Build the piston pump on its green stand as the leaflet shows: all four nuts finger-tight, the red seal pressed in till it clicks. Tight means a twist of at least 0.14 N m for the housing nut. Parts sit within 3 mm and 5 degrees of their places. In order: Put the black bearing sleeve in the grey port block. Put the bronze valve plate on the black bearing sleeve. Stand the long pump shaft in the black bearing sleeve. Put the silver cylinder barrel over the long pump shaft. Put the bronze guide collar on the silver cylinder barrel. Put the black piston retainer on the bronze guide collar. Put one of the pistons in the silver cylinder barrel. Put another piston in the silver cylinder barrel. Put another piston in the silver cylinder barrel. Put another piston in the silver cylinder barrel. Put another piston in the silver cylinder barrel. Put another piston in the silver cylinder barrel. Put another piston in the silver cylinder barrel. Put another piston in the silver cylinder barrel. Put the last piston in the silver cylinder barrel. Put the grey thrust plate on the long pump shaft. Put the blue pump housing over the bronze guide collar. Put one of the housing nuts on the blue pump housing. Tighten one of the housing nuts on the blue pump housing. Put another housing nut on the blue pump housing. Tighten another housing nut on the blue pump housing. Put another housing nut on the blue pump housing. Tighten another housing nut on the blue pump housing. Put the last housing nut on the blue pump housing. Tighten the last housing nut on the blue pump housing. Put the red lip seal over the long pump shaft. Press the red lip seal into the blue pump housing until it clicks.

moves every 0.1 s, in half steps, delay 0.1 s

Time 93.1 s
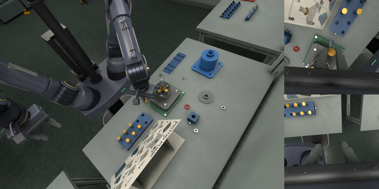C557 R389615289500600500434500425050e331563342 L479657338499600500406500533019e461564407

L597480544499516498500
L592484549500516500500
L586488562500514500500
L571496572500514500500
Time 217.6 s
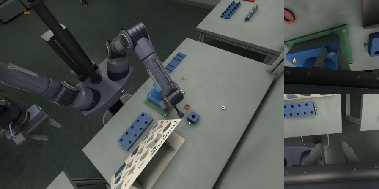C557 R389615289500600500434500425050e331563342 L497696348485594530410500456025e473588376

L479500512
L496500476
L514500457
L524498466
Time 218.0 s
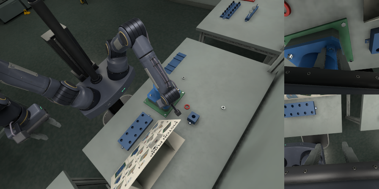C557 R389615289500600500434500425050e331563342 L496696348485594531410501456025e472587377

L519498495
L504498528
L484498544
L477498536
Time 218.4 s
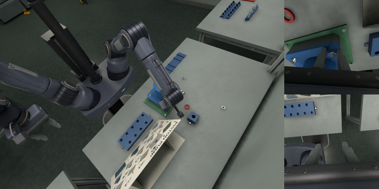C557 R389615289500600500434500425050e331563342 L497696349485594530410500456024e473587378

L479500512
L496500476
L517500458
L522500467
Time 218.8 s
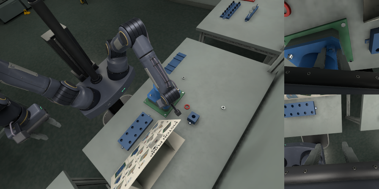C557 R389615289500600500434500425050e331563342 L496696348485594531410500456025e472586378

L519498495
L504498528
L487498545
L482498538
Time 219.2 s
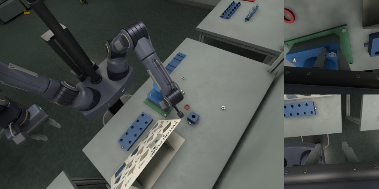C557 R389615289500600500434500425050e331563342 L497696348485594531410500456025e473588377

L488500519500498500500
L496500495500486500500
L506500481500474500500
L507500485500480500500
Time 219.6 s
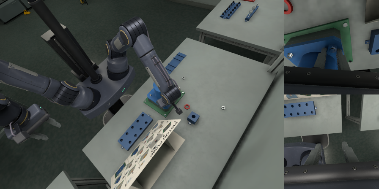C557 R389615289500600500434500425050e331563342 L496696349483594529414500450024e472586379

hold
hold
L499498503500500500485
hold
hold
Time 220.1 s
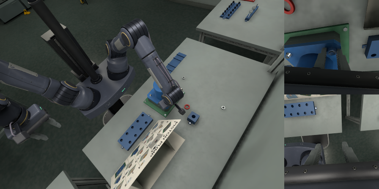C557 R389615289500600500434500425050e331563342 L496696348481594528417500444024e473588378

hold
hold
hold
L499498503500502500500
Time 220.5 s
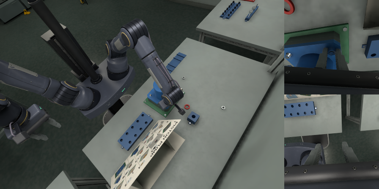C557 R389615289500600500434500425050e331563342 L496696348481594528417500445019e473588378

L499498503500510500500
L501498502500520500500
L501498502500526500500
L501498502500528500500
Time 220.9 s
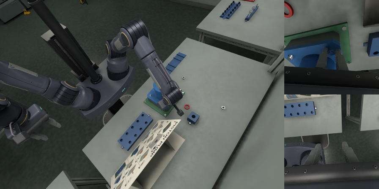C557 R389615289500600500434500425050e331563342 L496696348484594530412500453018e473588377

L501498502500520500500
hold
hold
L499498503500502500514
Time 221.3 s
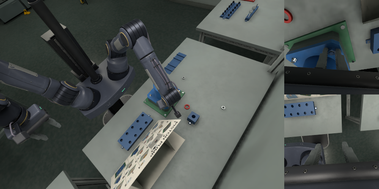C557 R389615289500600500434500425050e331563342 L496696348487594532408500462018e472587377

L499498503500502500512
hold
hold
hold
L501500502
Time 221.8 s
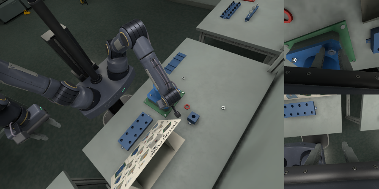C557 R389615289500600500434500425050e331563342 L496696348487594532407500463030e472587377

hold
hold
hold
L513474489500504500500
L531452480500508500508
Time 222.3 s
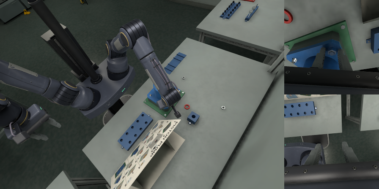C557 R389615289500600500434500425050e331563342 L498694347488594532407500464030e472587377

L557450499500516500500
L577462525500524500500
L585480548500530500500
L585494563500534500500
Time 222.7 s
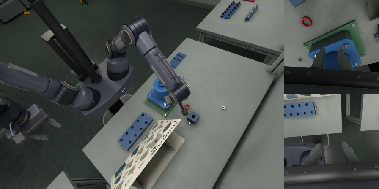C557 R389615289500600500434500425050e331563342 L510686349492594533403500476038e475587380

L582506573500532500500
L573512573499530498500
L572516576499530498500
L569516579500532500500
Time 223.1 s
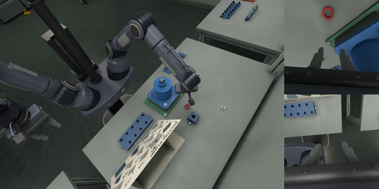C557 R389615289500600500434500425050e331563342 L527688364500594534400500500038e481587388

L562520582500532500500e522500532
L556520584499530498500
L540522588499528498500
L527526592500528500500
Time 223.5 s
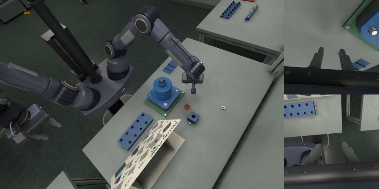C557 R389615289500600500434500425050e331563342 L541694384508594533403500526038e488586398

L504526592500524500500
L481522581499518498500
L466518564499510498500
L460514548500506500500
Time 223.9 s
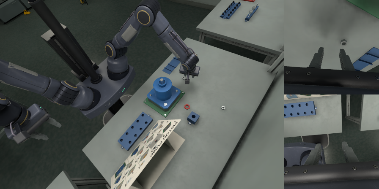C557 R389615289500600500434500425050e331563342 L540698400513594531408500539038e488584405

L468508529
L476504517
L488502509
L494500502
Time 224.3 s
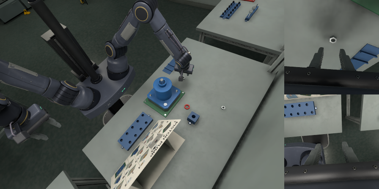C557 R389615289500600500434500425050e331563342 L534700406514594531408500540038e486581408

hold
hold
L498518501
L498536501
L498544501
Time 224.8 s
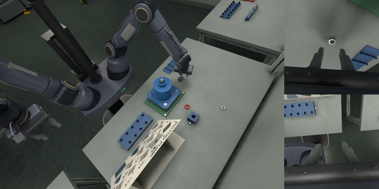C557 R389615289500600500434500425050e331563342 L533703406513594531408500540038e487581407

L498540501
L498530501
L498518501
L498508501
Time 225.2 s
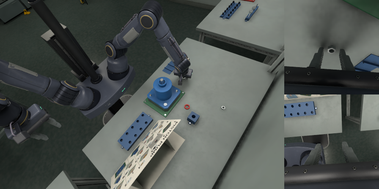C557 R389615289500600500434500425050e331563342 L533711406513594531408500540038e490587403

hold
hold
L498498501500500500471
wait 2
L501500502
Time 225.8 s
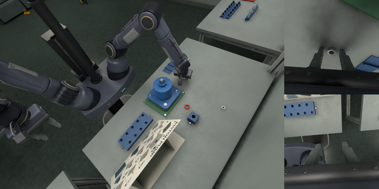C557 R389615289500600500434500425050e331563342 L533712406513594531408500540038e491588403

hold
hold
hold
hold
L491468499
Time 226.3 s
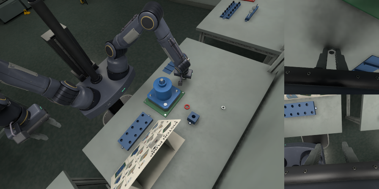C557 R389615289500600500434500425050e331563342 L534712406513594531408500540018e491588403

L483436493500502500500
L467414486500506500500
L451412482500510500500
L441414477500512500500
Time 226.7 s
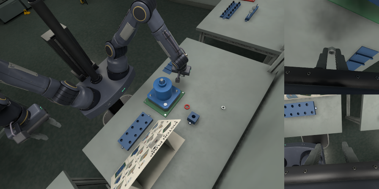C557 R389615289500600500434500425050e331563342 L529698404515594531410500543018e485580407

L434418475500514500500
L431424474500514500500
L426426472501516502500
L426430472501516502500
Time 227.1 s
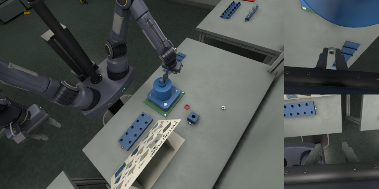C557 R389615289500600500434500425050e331563342 L512679397519594528416501554018e467565418

L423432470500516500500
L421436469500516500500
L418440468503516501500
L416448462501518502500
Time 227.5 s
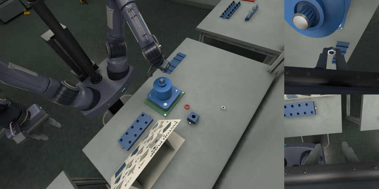C557 R389615289500600500434500425050e331563342 L498667391522594526422501562018e458561427

L416462456501518502500
L416488450500518500500
L422518443500518500500
L440554447501516502500
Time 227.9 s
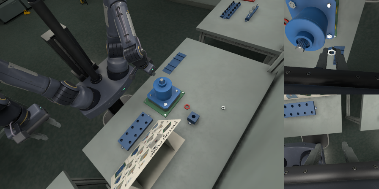C557 R389615289500600500434500425050e331563342 L480661381525594523431501572018e453559430

L464580453501512502500
L484594461e507518391
L495592470498504501500
L501580478
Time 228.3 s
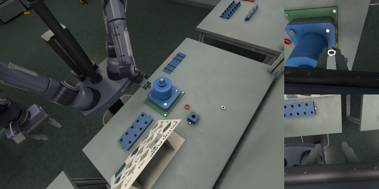C557 R389615289500600500434500425050e331563342 L474681370527594523437499578018e455563404

L503564486
L505542492
L503526497
L500512500
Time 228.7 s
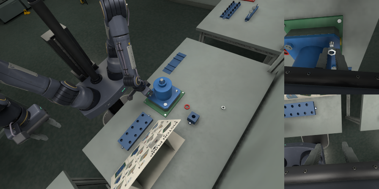C557 R389615289500600500434500425050e331563342 L475691368527594522437500578018e457567394

hold
L501500502
hold
hold
hold
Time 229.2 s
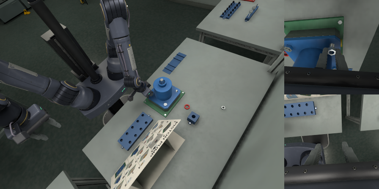C557 R389615289500600500434500425050e331563342 L475692368527594522437500578018e457568393

L499510503
L499518503500504500500
L499514503500522500500
L501504502498540501500
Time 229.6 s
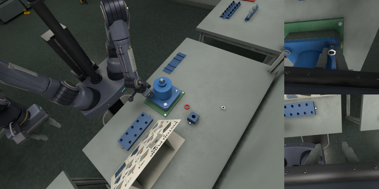C557 R389615289500600500434500425050e331563342 L475695368527594521440500580018e457569391

L501502502498548501500
L500502500500546500500
L500502500500534500500
L501502502500522500500
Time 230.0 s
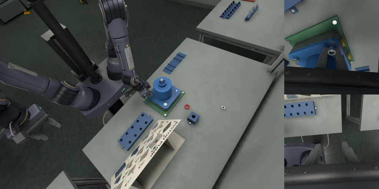C557 R389615289500600500434500425050e331563342 L475695367532594511469500595018e456568392

L501502502500512500500
hold
hold
L501502502500500500514
L501502502500500500506
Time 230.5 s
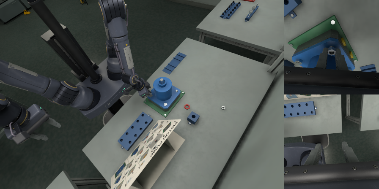C557 R389615289500600500434500425050e331563342 L475695367533594508476500597018e456567393

hold
hold
hold
hold
hold
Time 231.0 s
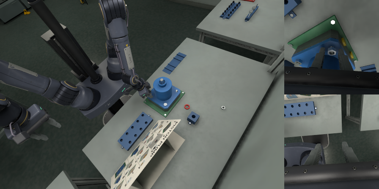C557 R389615289500600500434500425050e331563342 L475695367533594508476500597032e456568393

hold
hold
L499498503
L501498502500496500500
L509504507500476500500
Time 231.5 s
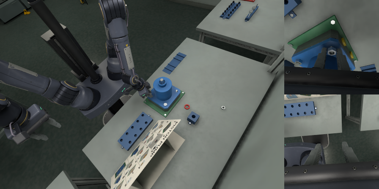C557 R389615289500600500434500425050e331563342 L475695367533594508476500597024e456568393

L518508515500458500500
L514506516500468500500
L498502513500488500500
L472500499
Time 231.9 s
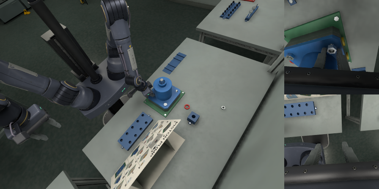C557 R389615289500600500434500425050e331563342 L477696369531594515457500590024e458569392

L453500487500500500500
L464498483
L493498486
L526500497
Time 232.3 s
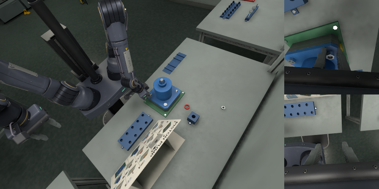C557 R389615289500600500434500425050e331563342 L472696367531594515456500590024e455569389

L542500517
L532500523
L506500521
L472498506
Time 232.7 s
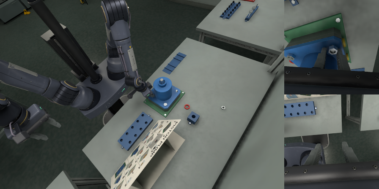C557 R389615289500600500434500425050e331563342 L477696369530594515456500590024e458569391

L455498487
L463498481
L494498483
L525498499
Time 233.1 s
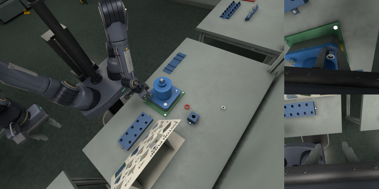C557 R389615289500600500434500425050e331563342 L472696366531594515456500590024e455569389

L543500518
L532500524
L506500521
L472498506
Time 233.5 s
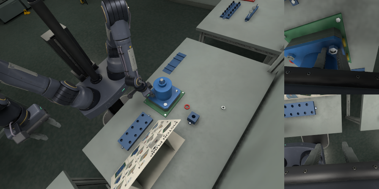C557 R389615289500600500434500425050e331563342 L477696369530594515456500590024e458569391

L455498487
L465500481
L492500484
L526498497
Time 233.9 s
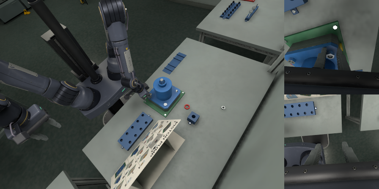C557 R389615289500600500434500425050e331563342 L472696367531594515456500590024e455569389

L542500517
L534500524
L508498523
L474498505
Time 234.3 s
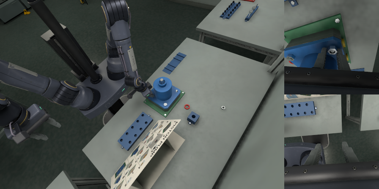C557 R389615289500600500434500425050e331563342 L477696369530594515456500590024e458569392

L455498487
L465498481
L494498483
L525500497
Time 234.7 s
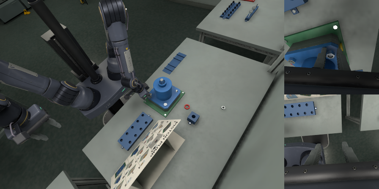C557 R389615289500600500434500425050e331563342 L472696366531594515456500590024e456570389

L542500517
L533500522
L506500523
L475498507e478494493
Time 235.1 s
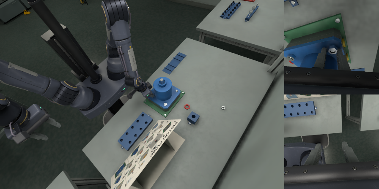C557 R389615289500600500434500425050e331563342 L477696369530594515456500590024e458569392

L455498487e470498481
L463498481
L493498486
L526498497
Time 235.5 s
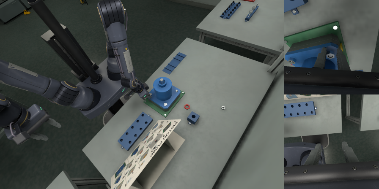C557 R389615289500600500434500425050e331563342 L472696367531594515456500590024e454569389

L542500517
L534500524
L506500521
L474500505
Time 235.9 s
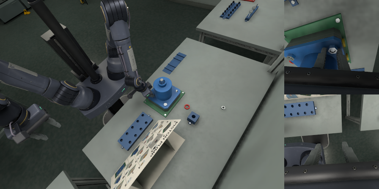C557 R389615289500600500434500425050e331563342 L477696368530594515456500590024e458569391

L455498489
L465498481
L492498484
L525498497
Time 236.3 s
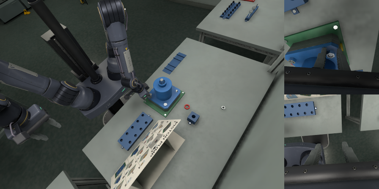C557 R389615289500600500434500425050e331563342 L472696366531594515456500590024e455569389

L544500516
L536500512
hold
hold
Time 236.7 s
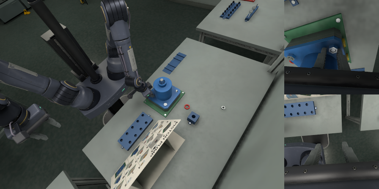C557 R389615289500600500434500425050e331563342 L478696368530594516456499590025e458570391

hold
L499498509
L491498516
L470500506
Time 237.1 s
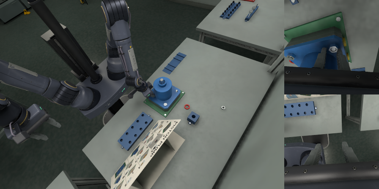C557 R389615289500600500434500425050e331563342 L477696369530594515456500590024e458569392

L455500489
L466500483
L494498483
L525498499
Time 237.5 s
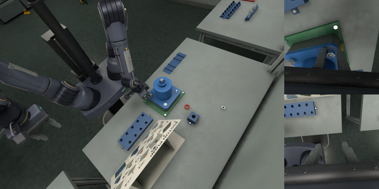C557 R389615289500600500434500425050e331563342 L472696366531594515456500590024e455569389

L542500517
L532500523
L507498521
L472498506
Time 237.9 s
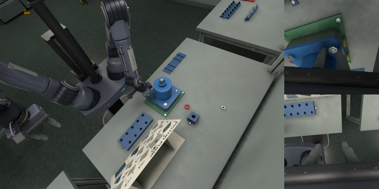C557 R389615289500600500434500425050e331563342 L477696369530594515456500590024e458569392

L455498487
L465498481
L494498483
L527500499
